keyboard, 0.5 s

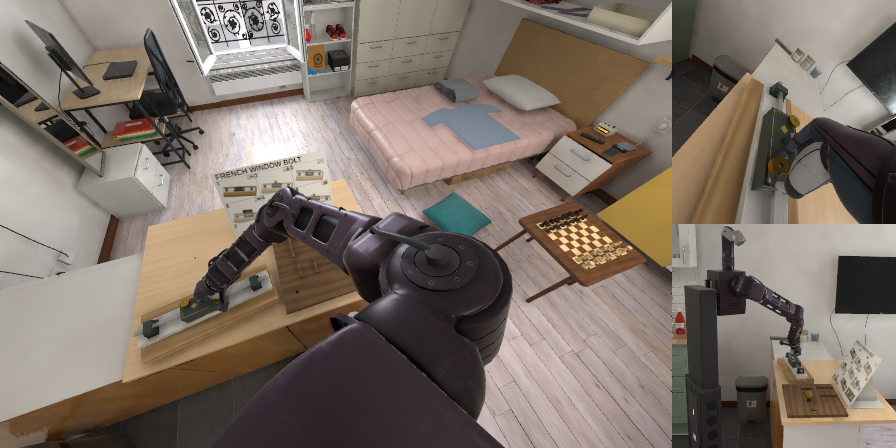R -371 701 207, 0 100 0, -100 0 -4, 9, tips 13 24 104, 13 54 105, 5 36 59, -8 34 53, -17 33 48. Base. Head -48 55. Camera 810, 0 82 57, 100 0 0

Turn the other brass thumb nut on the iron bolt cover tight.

> a1 r1 e31 x9 thumb 1 0 0 middle 0 0 -3 ring 0 0 -3 little -1 1 -3
